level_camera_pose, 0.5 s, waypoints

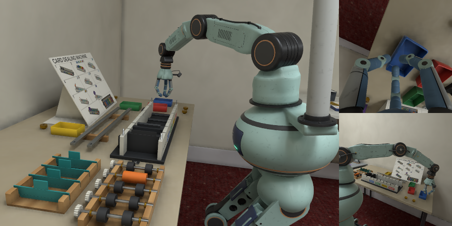R -10 312 1452, 0 100 1, -14 1 -99, 20, tips 0 -20 147, 15 9 146, -15 9 146. Base. Camera 368, 2 28 96, 100 -7 0
R497578613500600501486501401020t500500500i500500500m500500500 B500500500

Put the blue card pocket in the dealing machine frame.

R498584613500600501486501401023i502501501m498501501
